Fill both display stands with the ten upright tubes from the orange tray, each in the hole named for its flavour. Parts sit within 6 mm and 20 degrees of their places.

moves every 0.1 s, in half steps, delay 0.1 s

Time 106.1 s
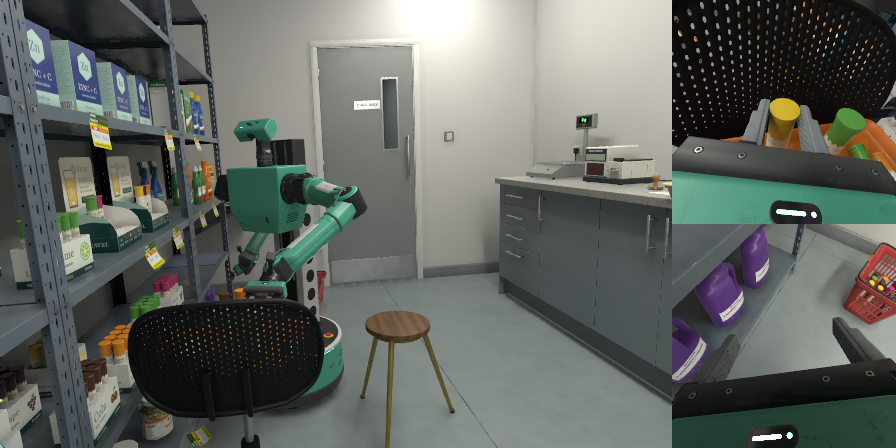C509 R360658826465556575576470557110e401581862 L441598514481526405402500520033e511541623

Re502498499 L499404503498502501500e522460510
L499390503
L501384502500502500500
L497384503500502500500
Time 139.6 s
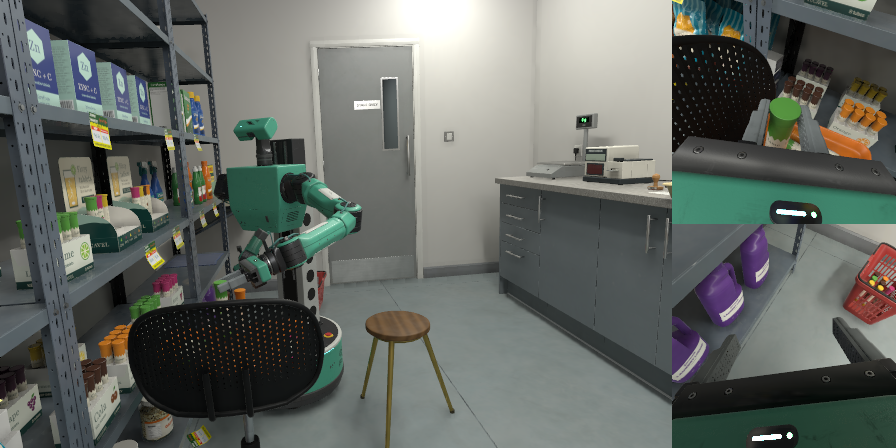C509 R360658826465556575576470557110e401580861 L419574517413526457456500590033e507553623

L492394517500514500500
L483402536498514501500
L474408557498516501500
L467418575500518500500
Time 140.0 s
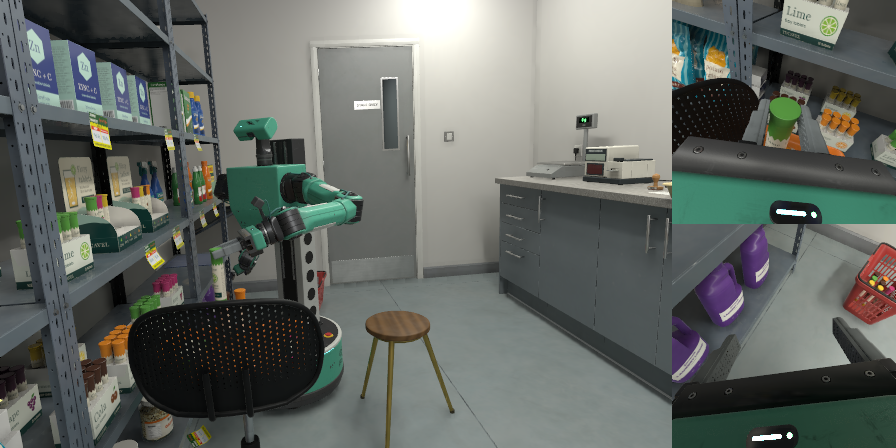C509 R360658826465556575576470557110e401580861 L416554523409526467466500594033e509545623

L460430585500520500500e527468512
L458440590500522500500
L456446595500522500500
L454452596500522500500
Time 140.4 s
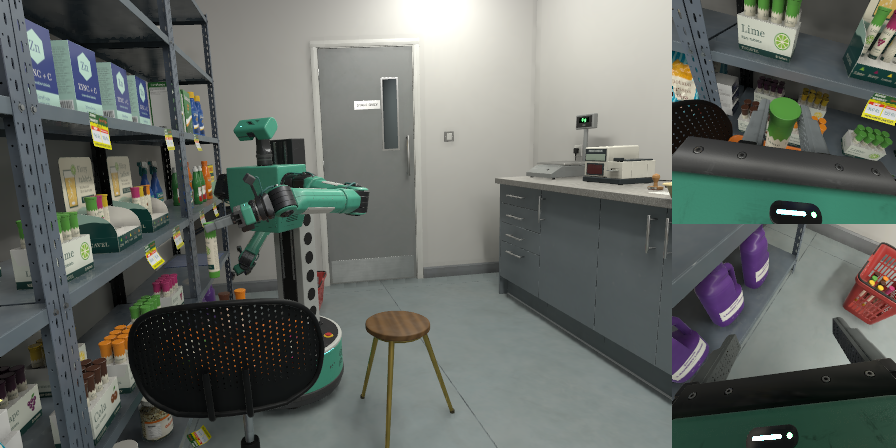C509 R360658826465556575576470557110e401580861 L408542541406526480480500598033e514539625

L451454599500524500500
L451458599500526500500
L452462601500526500500
L450464602500526500500
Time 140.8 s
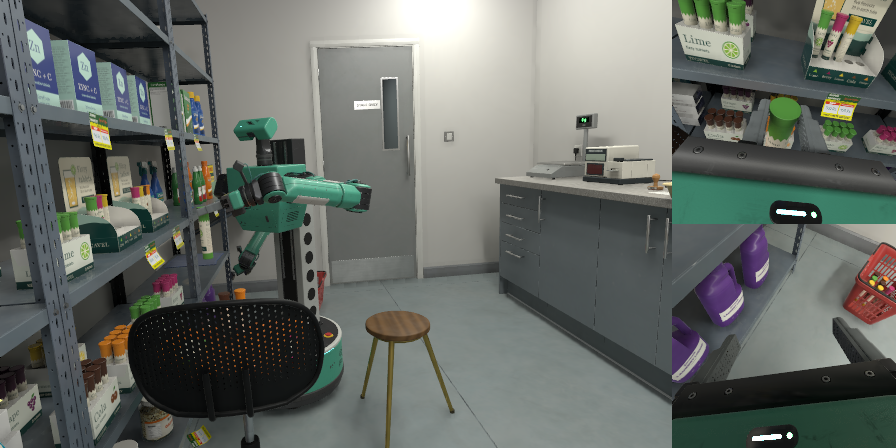C509 R360658826465556575576470557110e401580861 L397534561404526497497500600033e516537626

L450466602498526501500e491488493
L448470603498526501500
L450472602500526500500
L447474601500526500500
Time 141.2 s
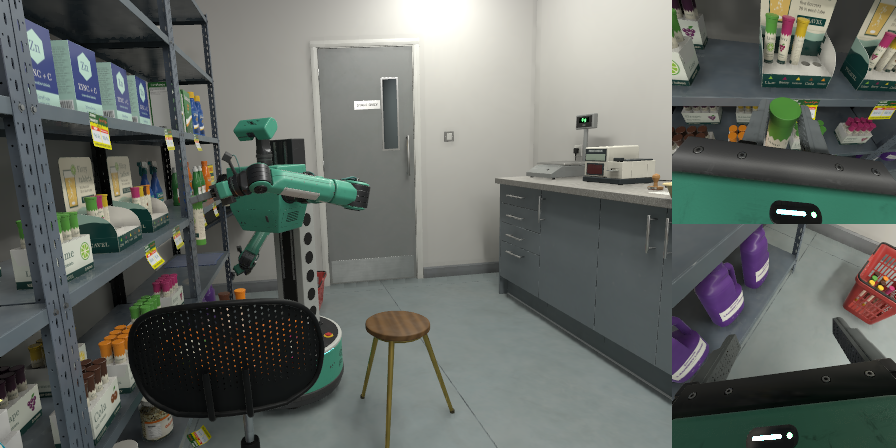C509 R360658826465556575576470557110e401580862 L387528582405526514515500599033e513536624

L445472602500526500500
L445474602500526500500
L445476602500526500500e464492481
L445480602500524500500e461486484
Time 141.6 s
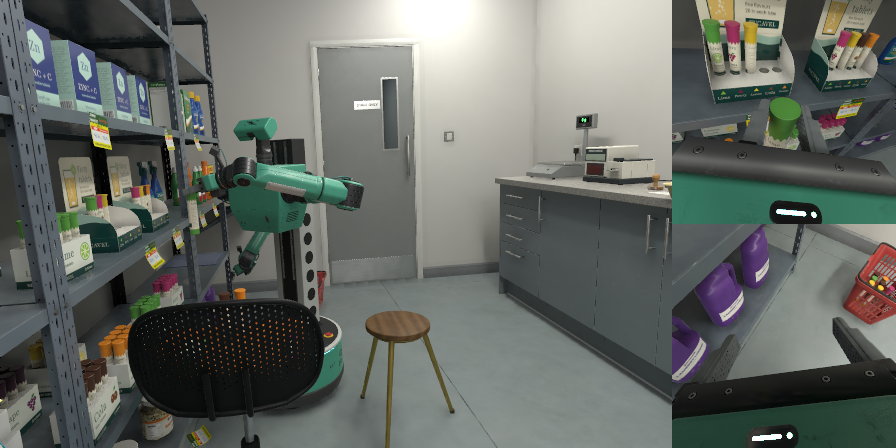C509 R360658826465556575576470557110e401580861 L376523603409526532533500594033e506535621

L445480602500522500500
L443482601500520500500
L442480599500520500500
L442484599500520500500
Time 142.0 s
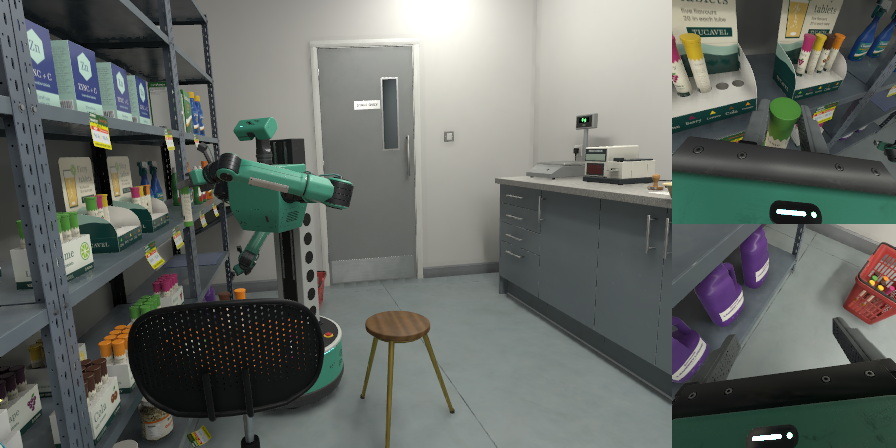C509 R360658826465556575576470557110e401580861 L364520623415527545547500588033e496532617

L440486599500518500500
L438488598500516500500e433480485
L437488597500516500500
L435488593500516500500
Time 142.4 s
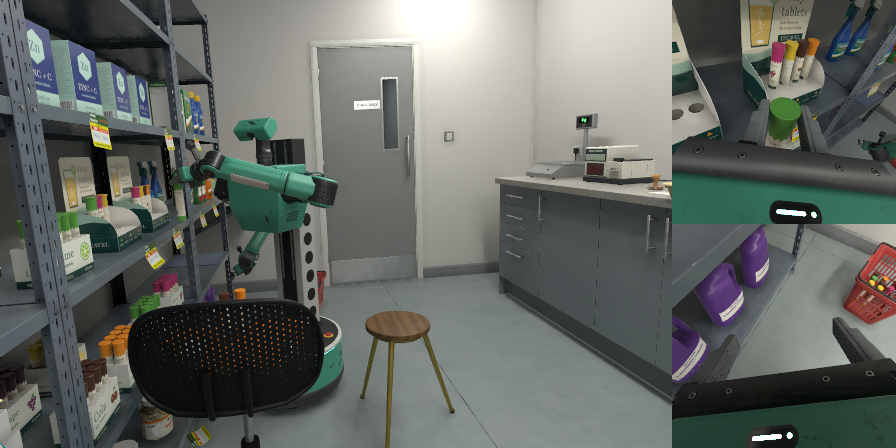C509 R360658826465556575576470557110e401581862 L351517643421527556558500582033e482529614

L436490588500514500500
L442494577500512500500
L451496564500508500500
L466498543501506502500
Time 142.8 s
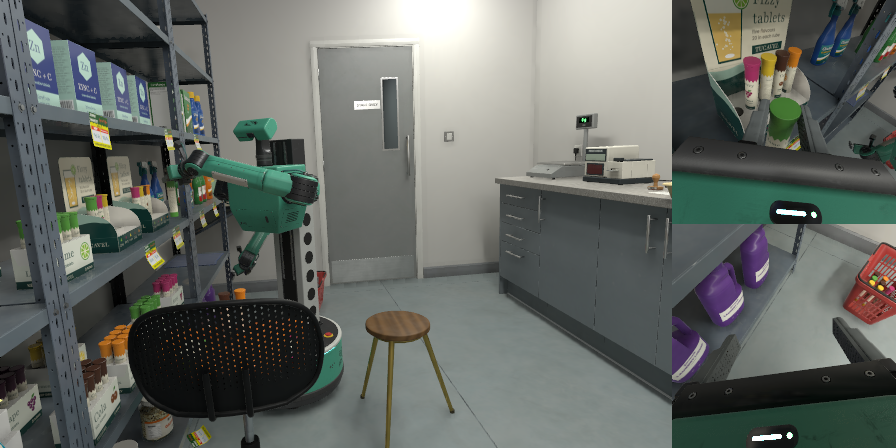C509 R360658826465556575576470557110e401580862 L338516660427527563565500576033e466527613

L481498526
L491498510500502500500
hold
L501498502
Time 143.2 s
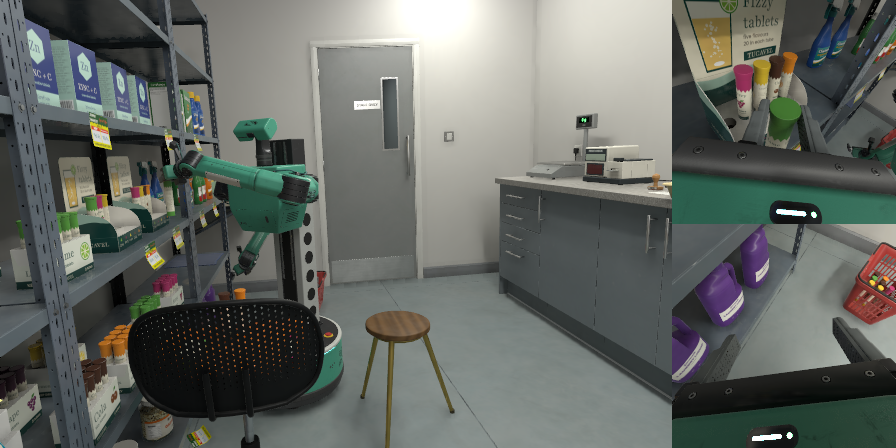C509 R360658826465556575576470557110e401580862 L336516662428526564566500575033e462527613

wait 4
L503500501
hold
hold
hold
L492496501
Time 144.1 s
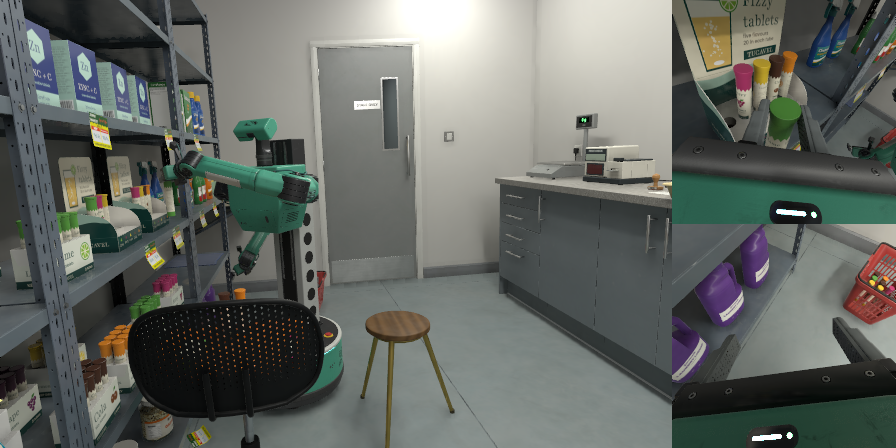C509 R360658826465556575576470557110e401580862 L336517662428526564566500575033e463527613

L480496500
L460496498
L444494496e448488505
L426494495
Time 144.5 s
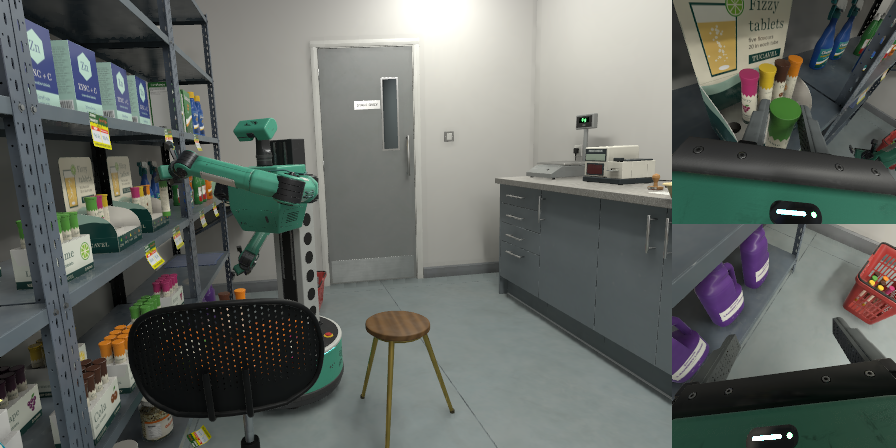C509 R360658826465556575576470557110e401580862 L328516661428527564567499575033e455526613

L417494494499498503500
L417498494
L425496493
L435496495
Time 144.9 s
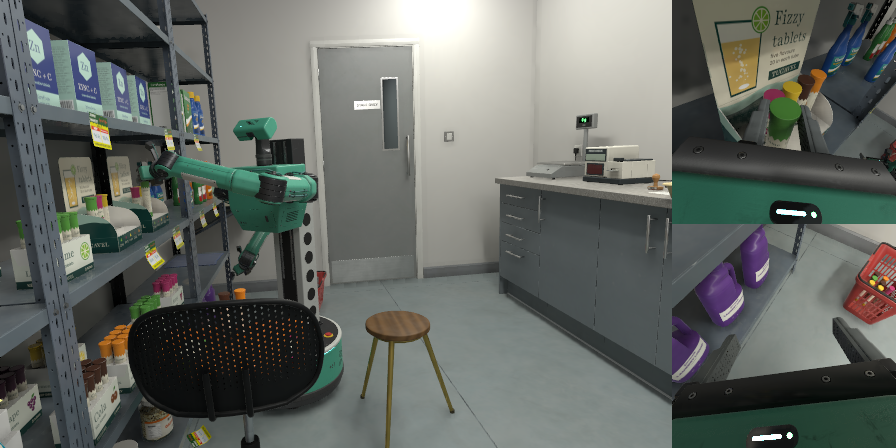C509 R360658826465556575576470557110e401580861 L311516659428526564566500575033e439525616

L446498497
L462500499
L478502499
L491502499
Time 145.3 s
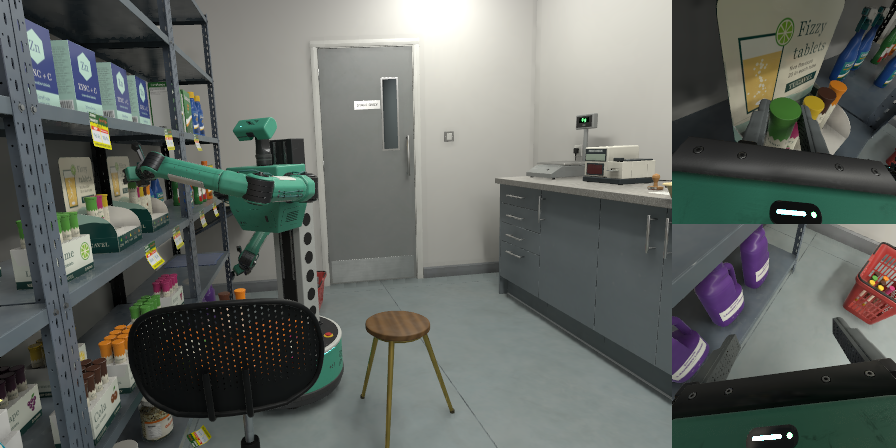C509 R360658826465556575576470557110e401580862 L302516658427526564566500575033e431526619

hold
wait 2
L503500501
L502504499
L502506499
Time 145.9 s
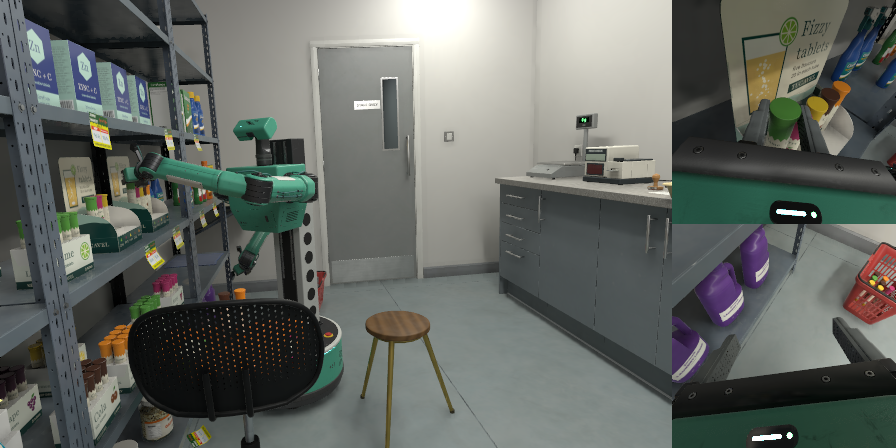C509 R360658826465556575576470557110e401580862 L302517658427526564566501575033e431526619

L503508501
L503508501
L503510501
L503508501
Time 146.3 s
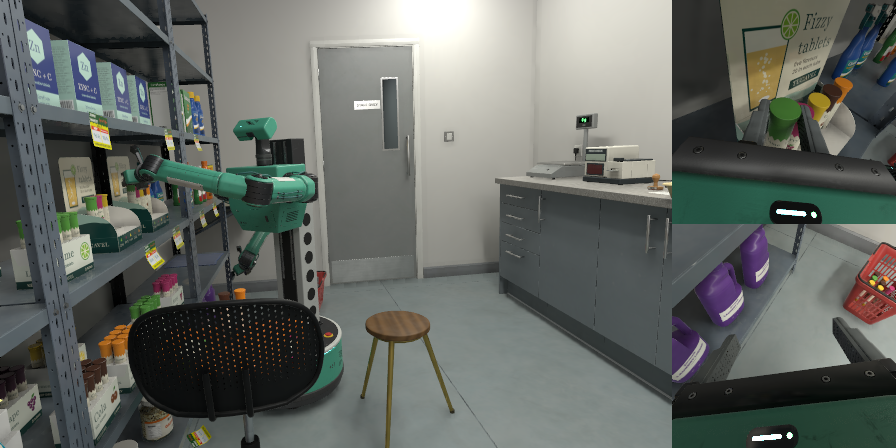C509 R360658826465556575576470557110e401580862 L302519658427526564566500575033e431528619

L503508501
L501508502
L501508502
L501508502
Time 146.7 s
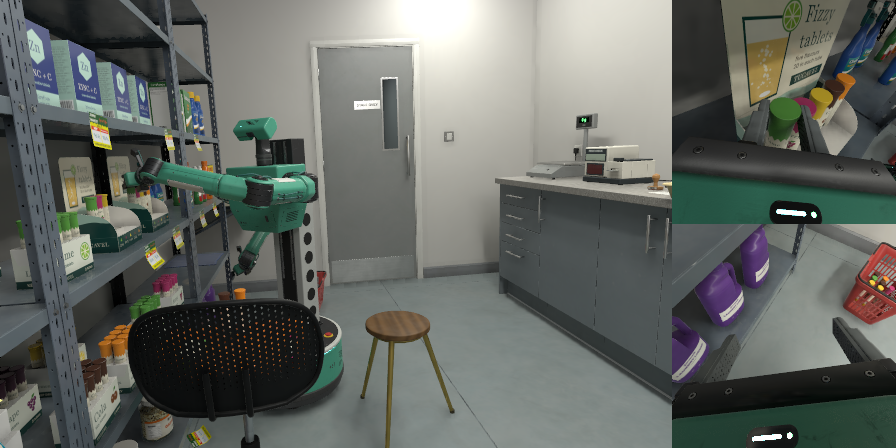C509 R360658826465556575576470557110e401580862 L302521658427526564566500575033e431529619

L503508501
L503510501
L503510501
L501508502
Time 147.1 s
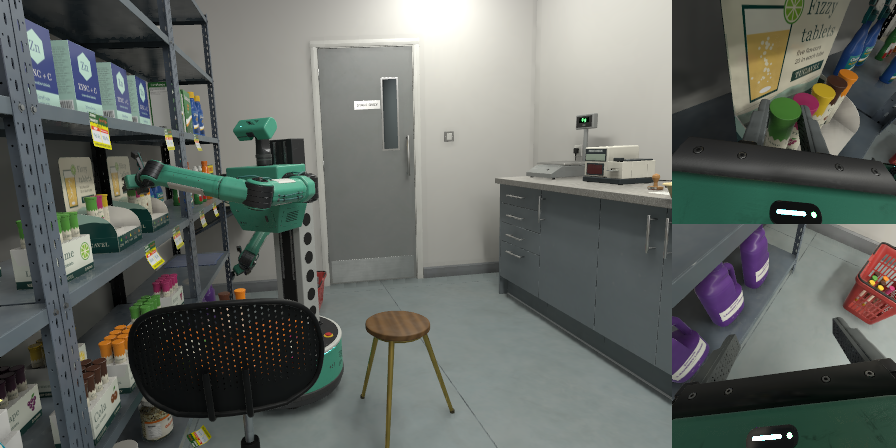C509 R360658826465556575576470557110e401580862 L302524658427526564566500575033e431531618

L501508502
L502506504
hold
L503498501
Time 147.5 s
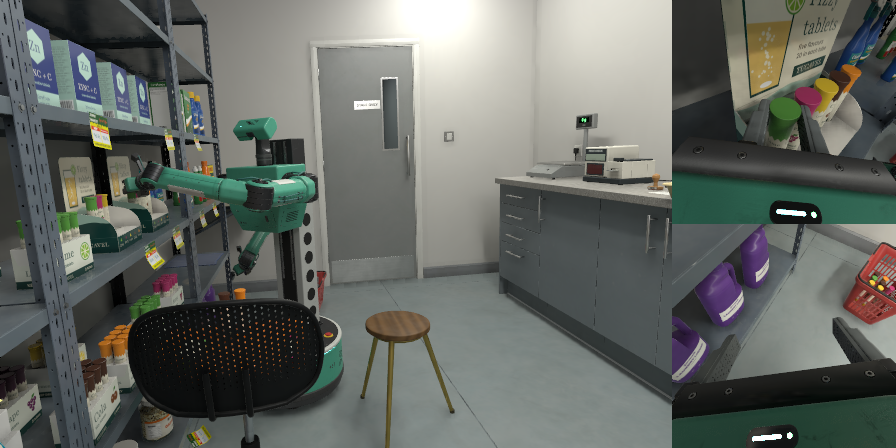C509 R360658826465556575576470557110e401580862 L302525658427526564566500575033e431532618

hold
hold
L503498501500500500513
hold
hold
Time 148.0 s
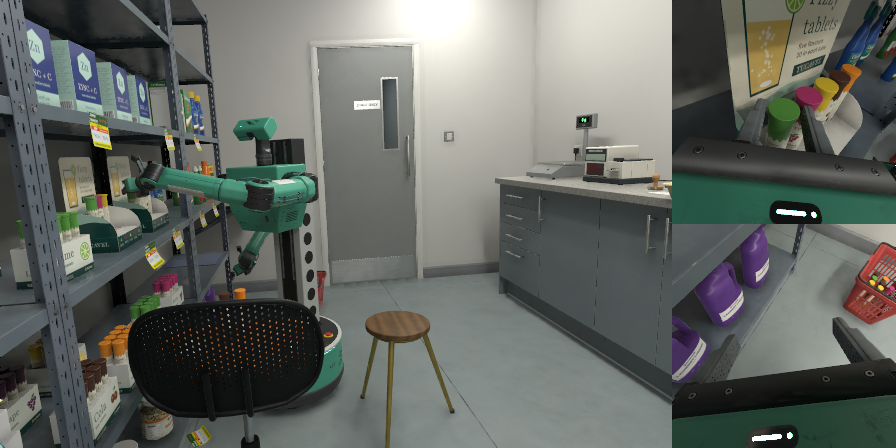C509 R360658826465556575576470557110e401580862 L302525658427526564566500575046e432532618

hold
L504496498
L512492493
L523484488
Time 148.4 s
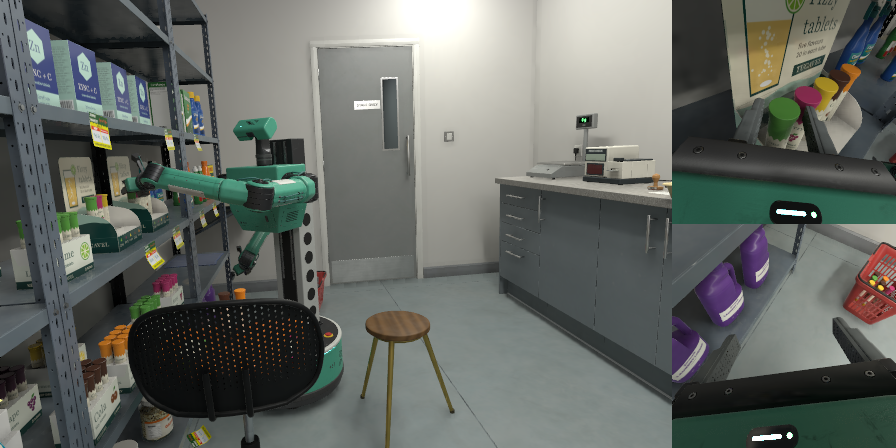C509 R360658826465556575576470557110e401580862 L303525657427526564566500575046e432532618

L537478484
L552476489e547488487
L569476499500502500500e563484484
L584480508
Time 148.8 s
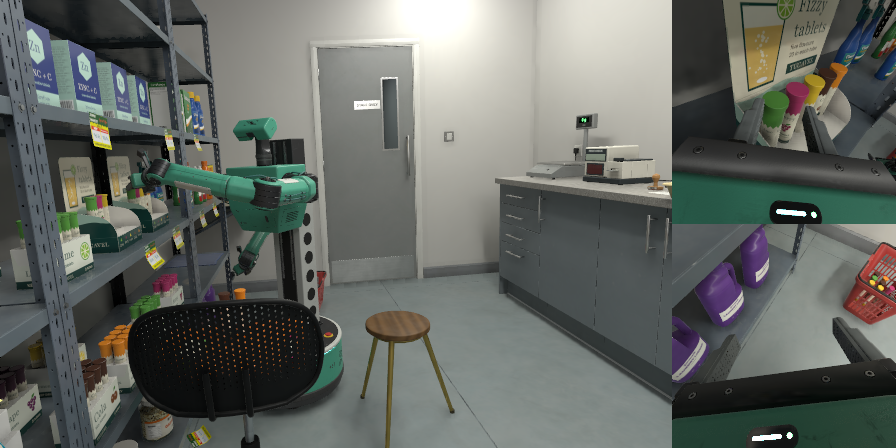C509 R360658826465556575576470557110e401580862 L313521655428526564566500575046e442529615

L593488510
L593496510
L583500506
L575504498499496498500
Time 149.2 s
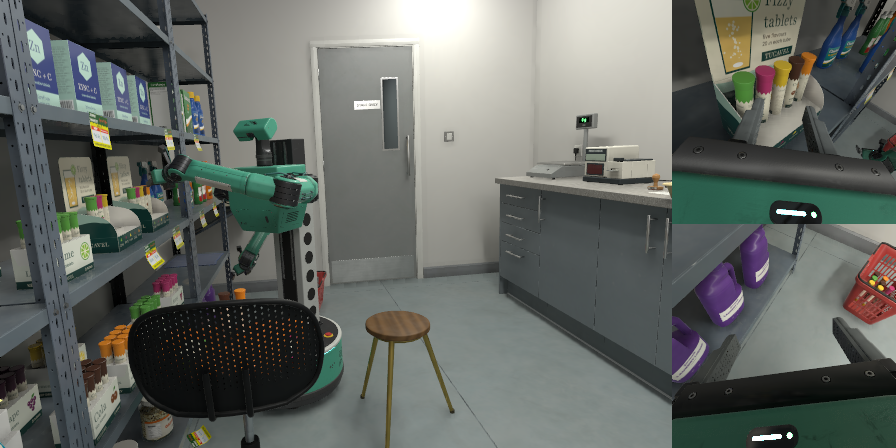C509 R360658826465556575576470557110e401580862 L331519657428526564566501575046e459529613

L576508489499490498500
L586512476499486498500
L595518462498484496500
L596524450498480496500e622498520
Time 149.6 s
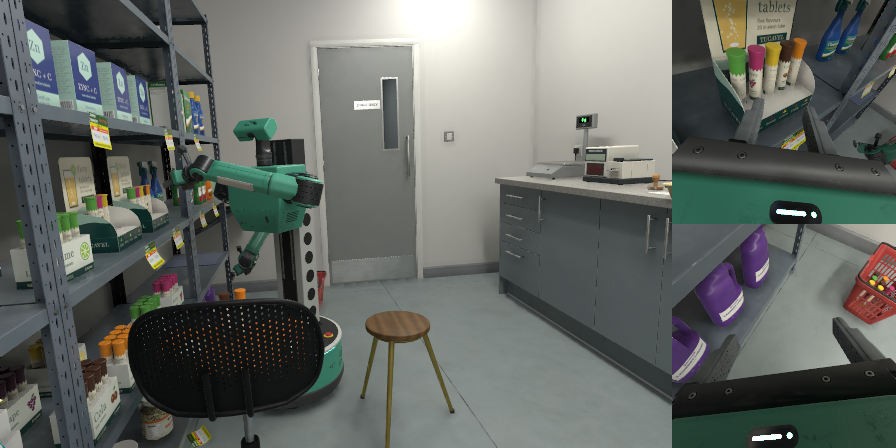C509 R360658826465556575576470557110e401580862 L349522652422528556559500581046e480530614

L593530443498478496500
L588532436497474497500
L581538431496474495500
L578538428498472494500
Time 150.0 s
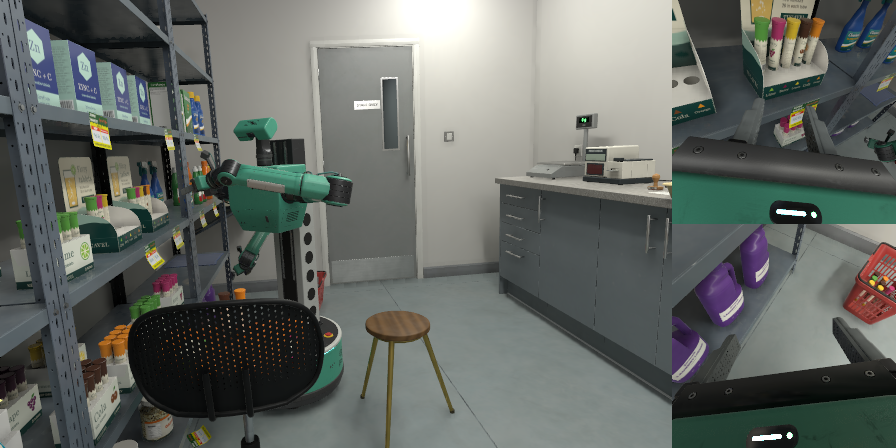C509 R360658826465556575576470557110e401580862 L367529639414530541543500590046e504531620

L574540425498468494500
L572542424497466493500
L567544422499466492500
L563546419499464492500e565500544
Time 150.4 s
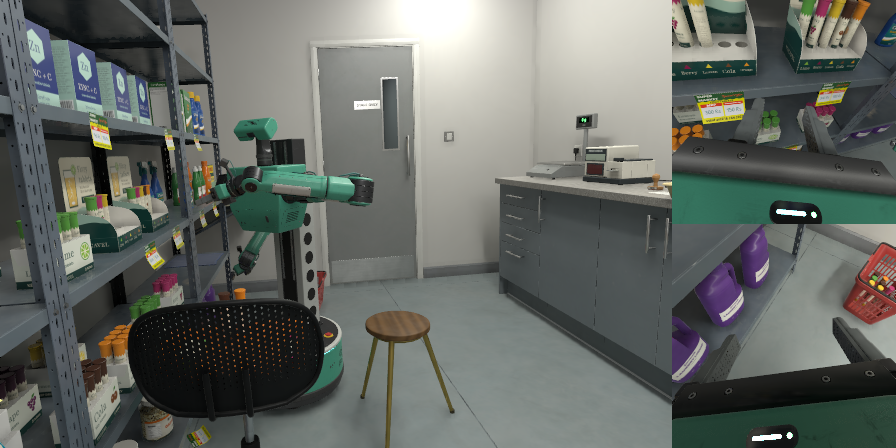C509 R360658826465556575576470557110e401580862 L383538622408535519521500598046e522533630

L562550417499464492500e557496543
L560548416499464494500
L557552415499464494500
L553554416499464494500
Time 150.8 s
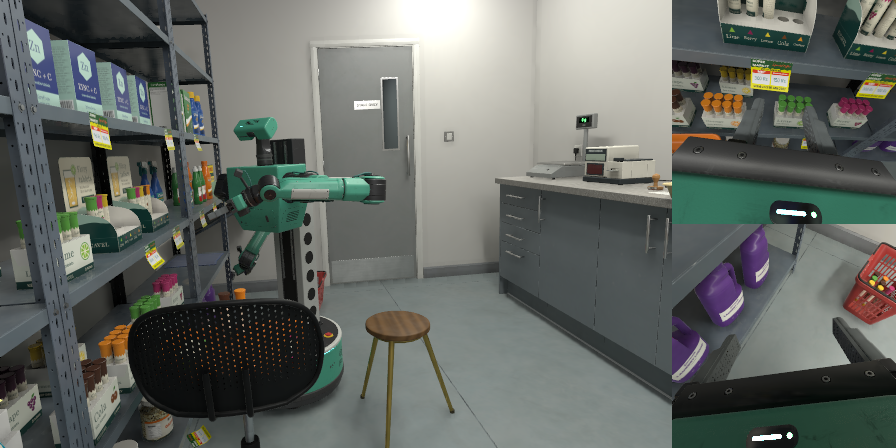C509 R360658826465556575576470557110e401580861 L395549604408539495495500600046e532533638

L552556417499466494500
L549560416501468493500
L546562415501470493500
L543566418499472494500
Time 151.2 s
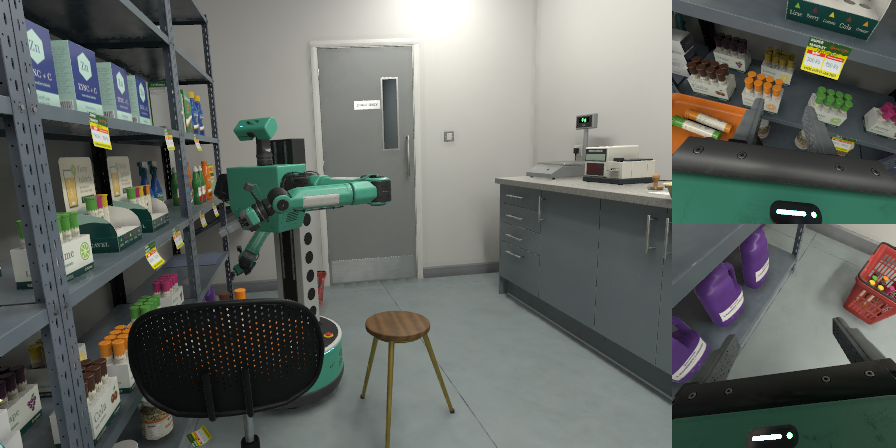C509 R360658826465556575576470557110e401580861 L406562586413543475472500596046e536535641

L540568420500474496500
L537572423500476496500
L531576426500478496500
L525574437501482497500
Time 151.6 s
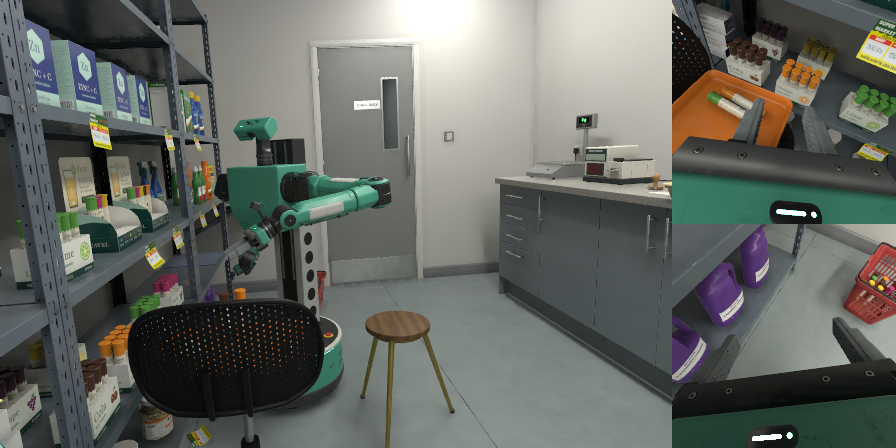C509 R360658826465556575576470557110e401580861 L414577570420546461456500590046e534537640

L516564452501486497500e481504482
L509550466501490497500
L504534479
L502522490
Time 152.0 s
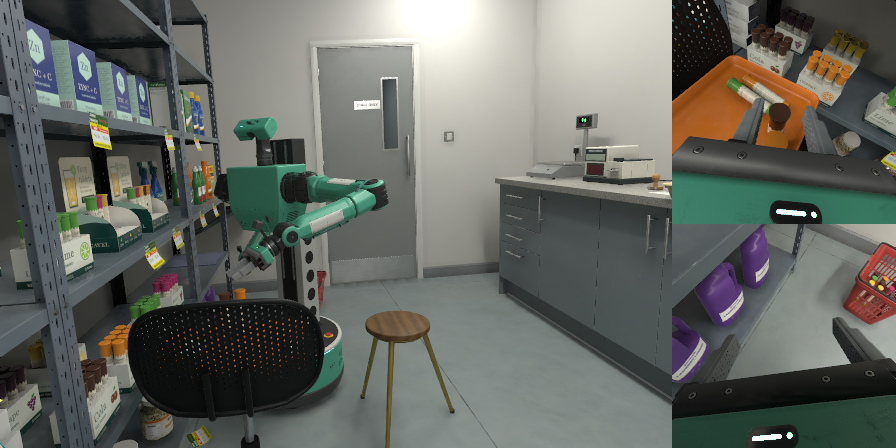C509 R360658826465556575576470557110e401580861 L416589562424547456450500586046e531538637

hold
hold
hold
hold
hold
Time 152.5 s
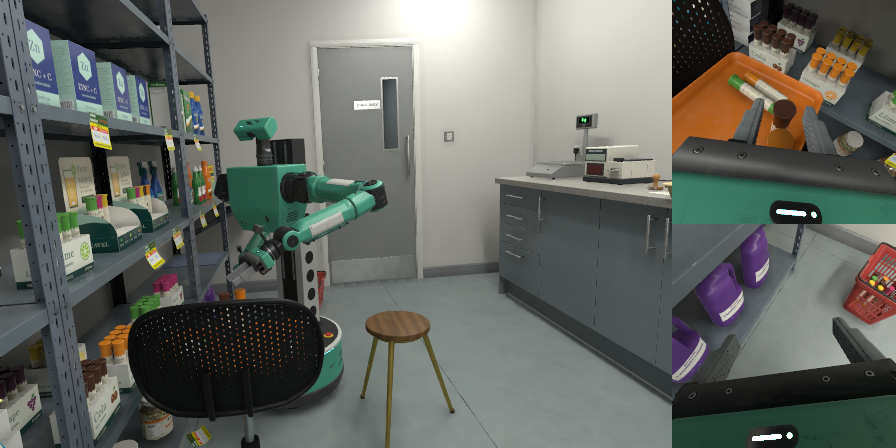C509 R360658826465556575576470557110e401580861 L416590561424547456450500586046e531538636

L497496503
hold
hold
hold
L494506501
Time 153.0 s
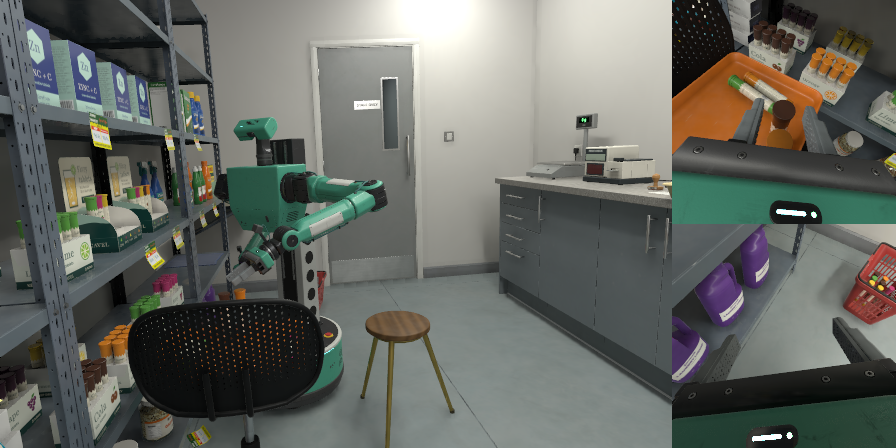C509 R360658826465556575576470557110e401580861 L416590561424547456450500586046e530538636

L486516497
L478532494
L473540492498500501500
L475540491
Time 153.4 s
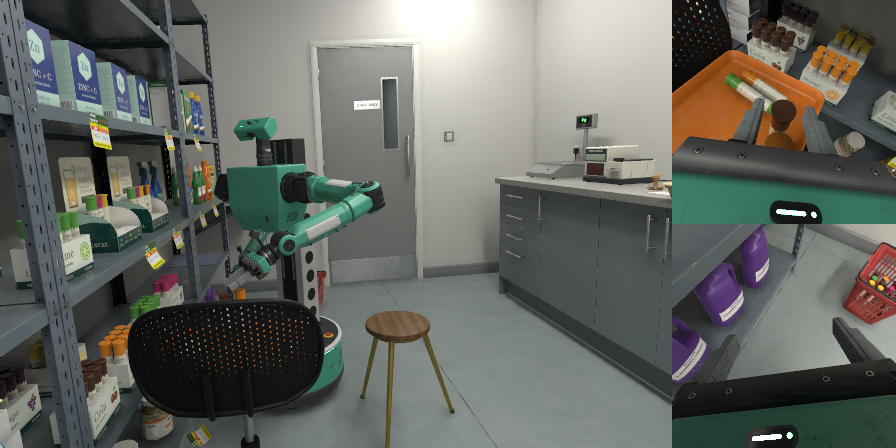C509 R360658826465556575576470557110e401580861 L412596560424547456450500587046e526540633

L479532492
L487522495
L492510497
L496504500
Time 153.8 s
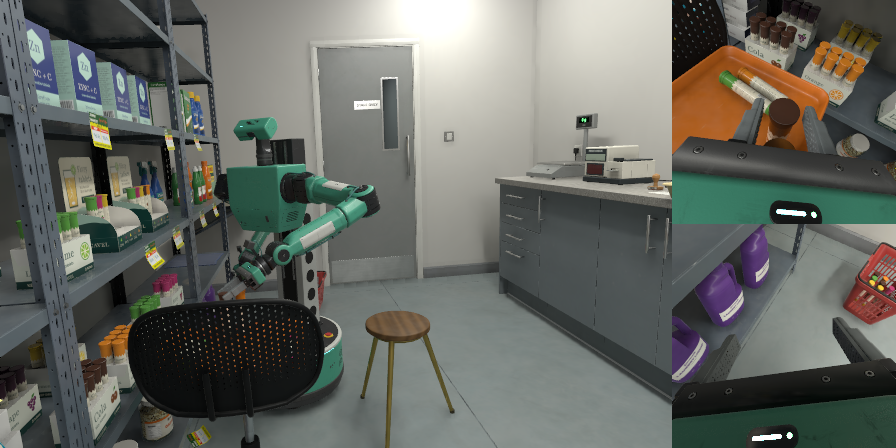C509 R360658826465556575576470557110e401580861 L409601558424547455450500586046e522542630

hold
hold
L501496502500498500482
hold
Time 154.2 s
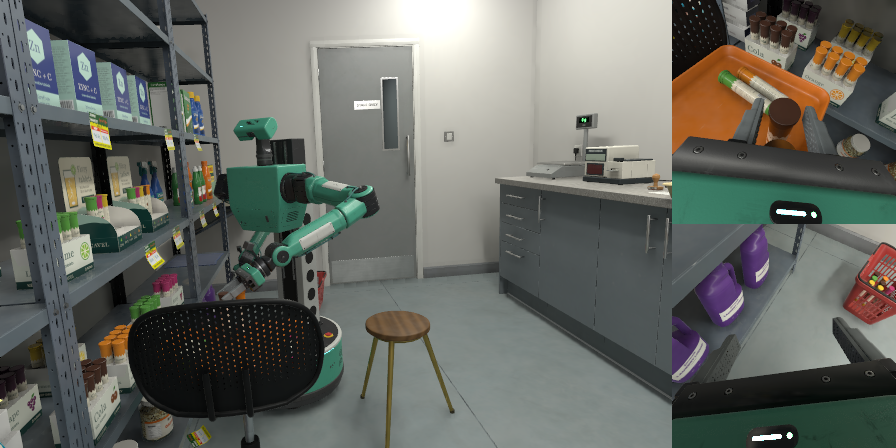C509 R360658826465556575576470557110e401580861 L409602558424547455449500586034e522543630

hold
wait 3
L499486503
L499474503
L499454503e508478503
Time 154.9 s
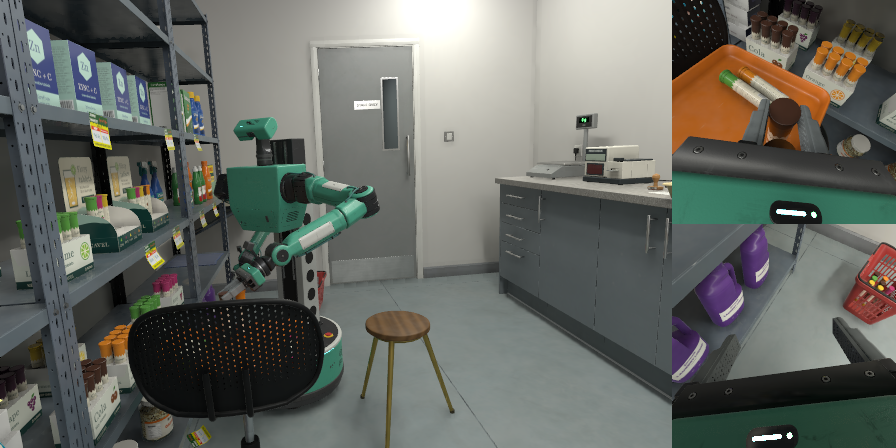C509 R360658826465556575576470557110e401580861 L409600558424547455449500586033e523542631

L500438504
L499424503498498501500
L499418503498494501500
L499406503498492501500
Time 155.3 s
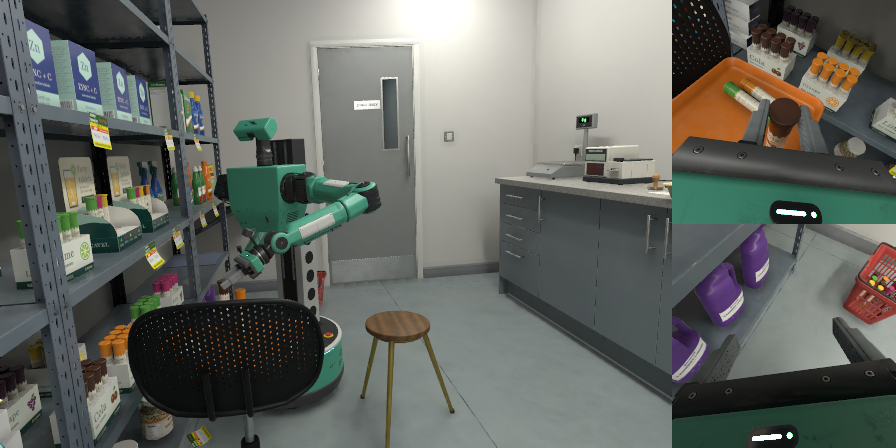C509 R360658826465556575576470557110e401580862 L409588558424546454448500586033e525538632

L501392502499490503500
L497386503499488503500
L492388508497486503500
L484390520497484503500e497478499
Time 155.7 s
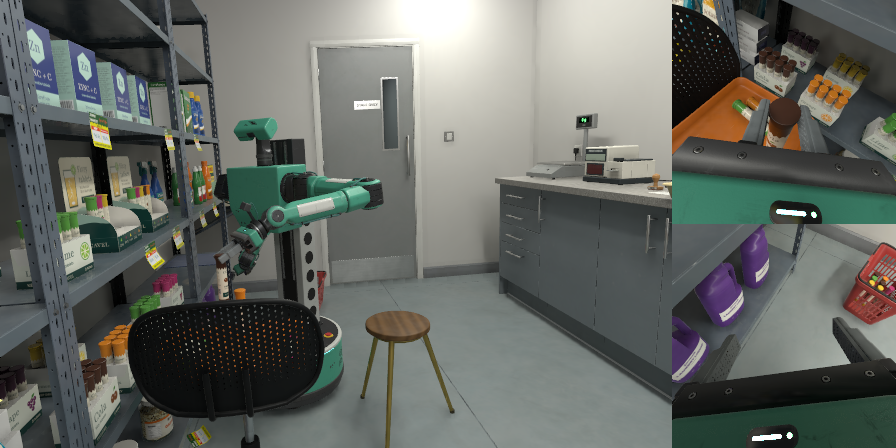C509 R360658826465556575576470557110e401580862 L408566559428545448442500581033e527535634

L477396532497482503500e491476493
L464404544497482503500
L455414552497482503500
L447422560497482503500
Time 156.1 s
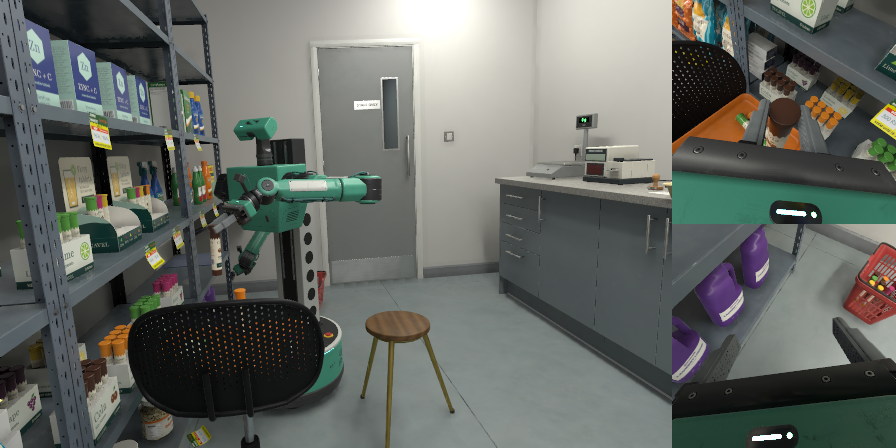C509 R360658826465556575576470557110e401580861 L403546565434543438432500573033e524531631

L443428566497480503500
L440436569494480502500e437470464
L438442570494480502500
L436450573497480503500
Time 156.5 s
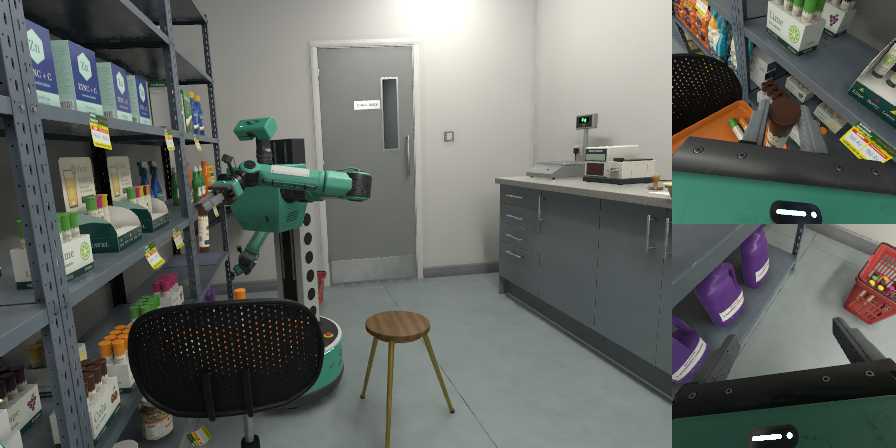C509 R360658826465556575576470557110e401580861 L391532578442540428422501563033e511525624

L432454575497480503500
L429458574496482502500e390460466
L427462574496484502500e382456474
L426466575496484502500e378456480
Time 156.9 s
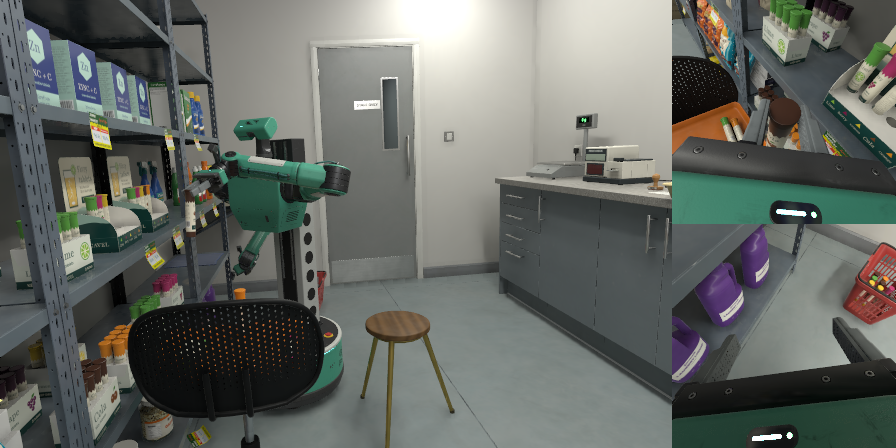C509 R360658826465556575576470557110e401580861 L375522595453537420414501551033e489518617

L423472574496486502500e373458489
L421476571496488502500e373462498
L422480568496488502500e377462507
L429486558498490501500
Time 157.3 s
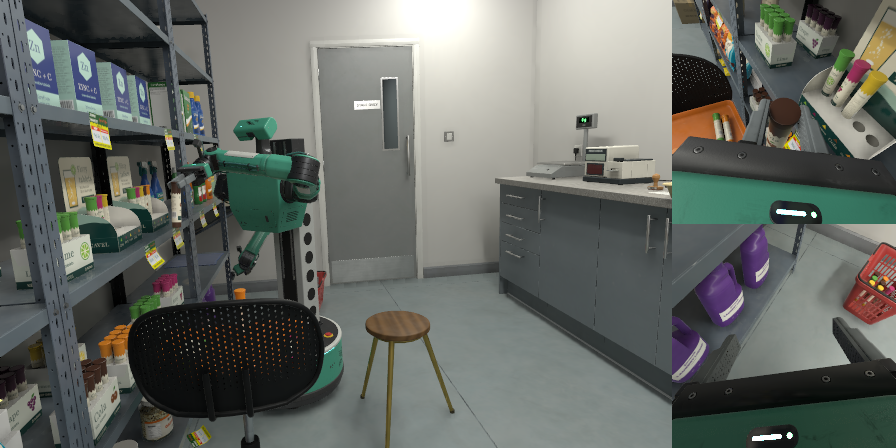C509 R360658826465556575576470557110e401580861 L359518609461535415409501542033e462509616

L441492545498492501500e414468517
L460494528e447464518
L476494519498498501500e470468515
hold
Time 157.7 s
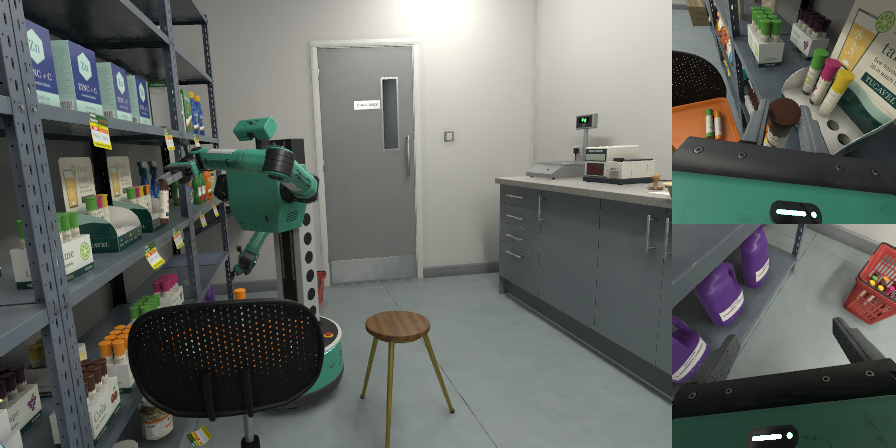C509 R360658826465556575576470557110e401580861 L349517615464534413408501538033e449502619

hold
hold
L501498502
L499498503
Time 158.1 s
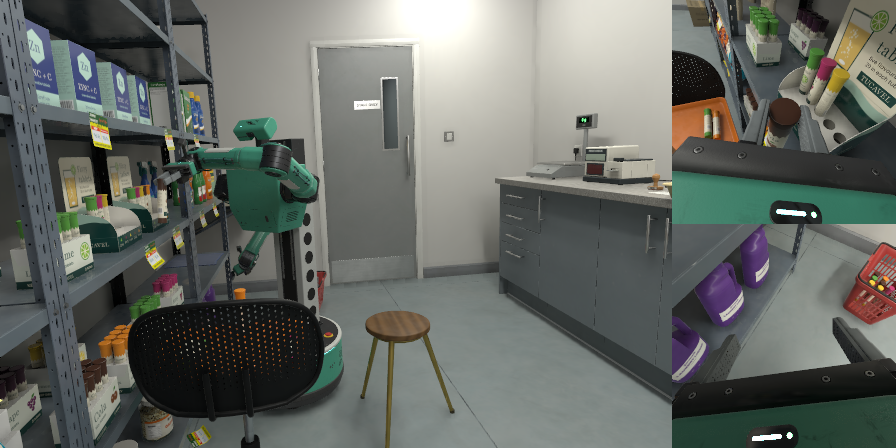C509 R360658826465556575576470557110e401580862 L349517616464534413408501538033e449502619

L494498501
L484498498
L468496496
L452496494
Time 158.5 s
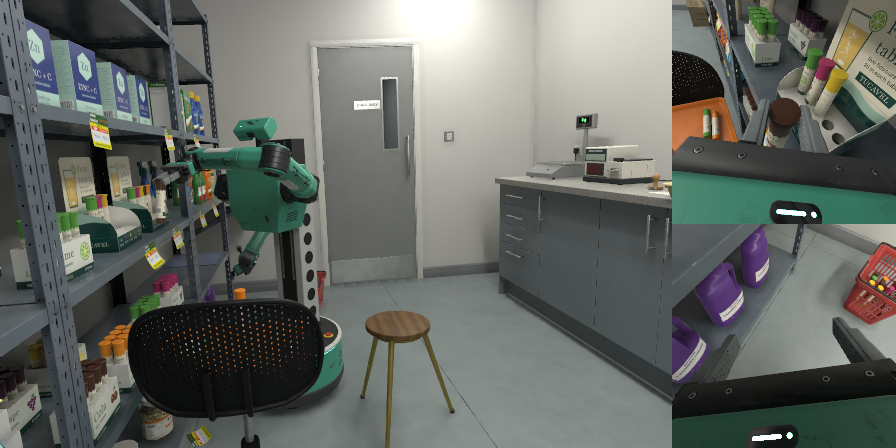C509 R360658826465556575576470557110e401580861 L345517615464534413407501538033e446502620

L434496493
L424496491
L419494489501502502500
L419494489
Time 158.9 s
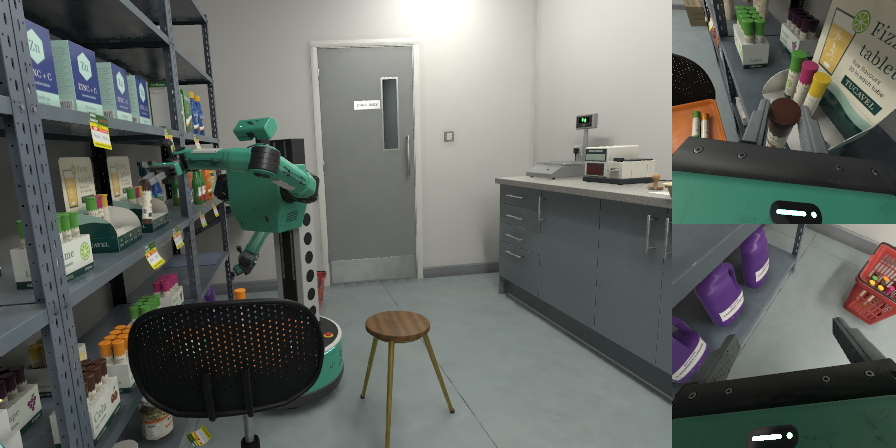C509 R360658826465556575576470557110e401580861 L332516613465534413407501538033e433503623

L420494491
L424496491500500500500
L436498484506500498500
L450498476511502495500e463500520
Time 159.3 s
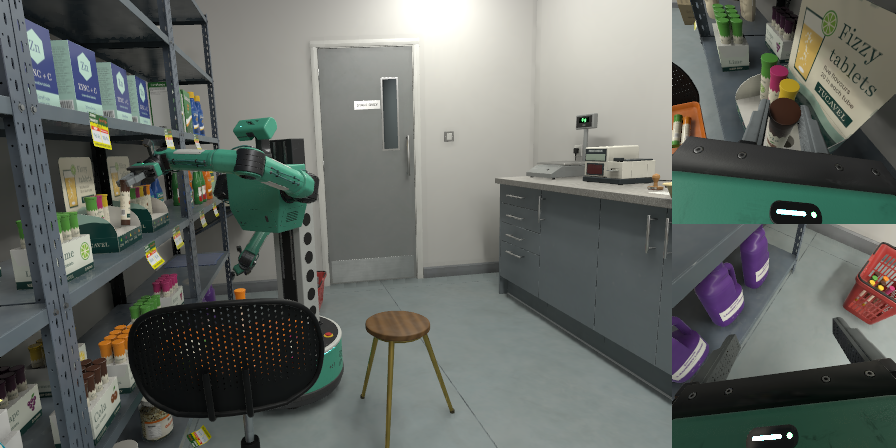C509 R360658826465556575576470557110e401580862 L315516610464535413408500538033e421504628

L466498467513502495500
L477498466515500494500
L487502475512500497500
L492502486508500499500
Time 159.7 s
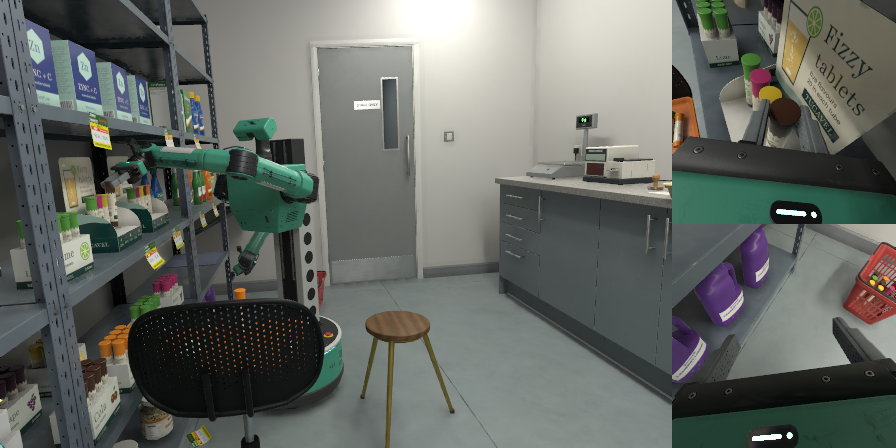C509 R360658826465556575576470557110e401580862 L308516604466545417408501538033e416504631

L498500494
hold
hold
hold
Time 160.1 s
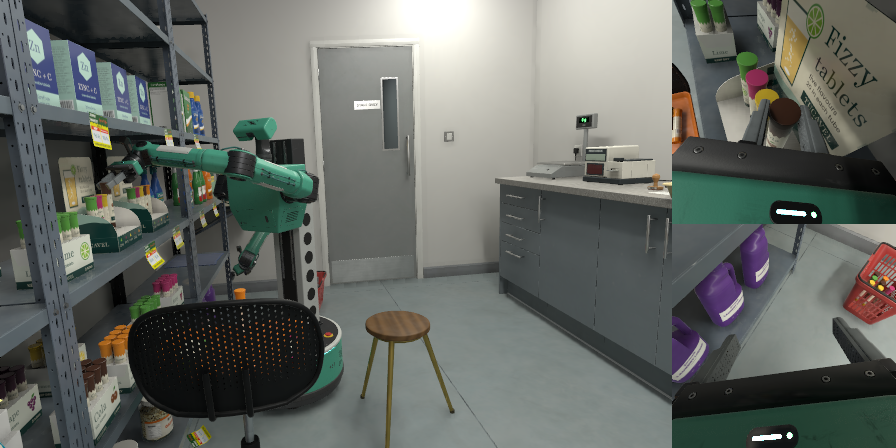C509 R360658826465556575576470557110e401580862 L307517602466547419408500538033e415505631

hold
L504498500
L506498499
L506498499
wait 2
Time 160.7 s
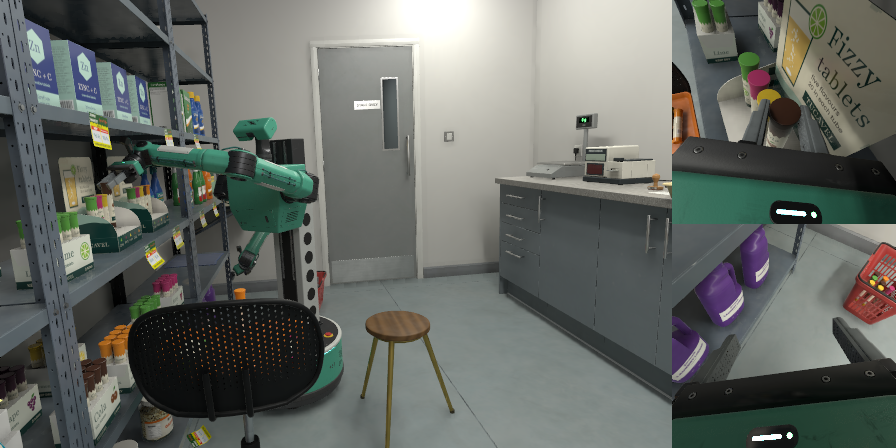C509 R360658826465556575576470557110e401580862 L308517602466547419408500538033e416505631

hold
L502502499
L499506498
L501508497
L503508501
L503508501
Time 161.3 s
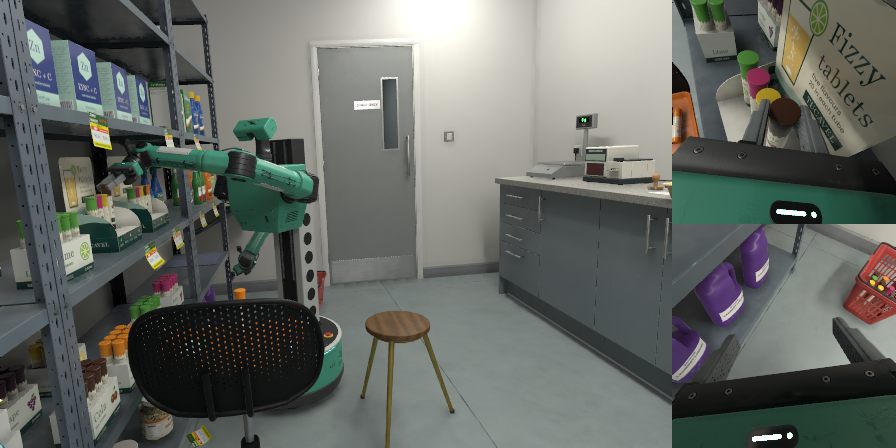C509 R360658826465556575576470557110e401580862 L307519602466547419408500538033e416506630

L503508501
L501508502
L503508501
L503508501
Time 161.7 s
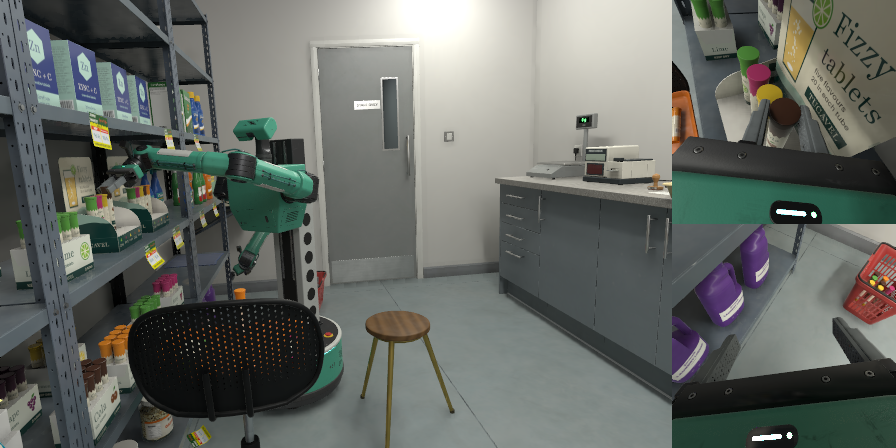C509 R360658826465556575576470557110e401580862 L307521602466547419408500538033e416507630

L503508501
L501508502
L501508502
L503506503
